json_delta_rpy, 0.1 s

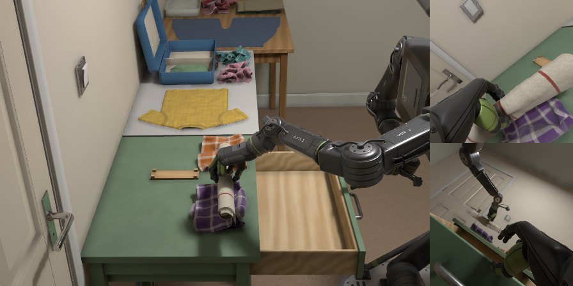R 241 -24 785, 84 30 -46, 42 18 89, 50, tips 15 14 125, 23 79 125, 6 80 125, -10 40 66, -21 39 60. L 643 146 904, 26 1 -97, -97 -1 -26, 32, tips 15 -19 125, 24 -67 126, 6 -66 126, -10 -43 56, -22 -42 51. Base. Camera 587 1552 1828, 5 -87 -50, -100 -4 -3

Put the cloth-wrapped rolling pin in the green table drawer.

{"right": {"position": {"x": 13.6, "y": -3.5, "z": 9.9}, "rotation": {"roll": -1.1, "pitch": 3.0, "yaw": 1.9}, "grip": 0.53}, "left": {"grip": 0.18}}
